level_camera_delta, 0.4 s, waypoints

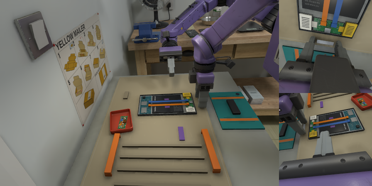R 96 359 678, -7 45 -89, -100 0 8, 0. L 185 416 557, 0 100 0, 8 0 100, 52. Base. Camera 449, -6 55 83, 99 10 0

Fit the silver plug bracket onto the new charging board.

R500500500500499500500 L499504501500499500500
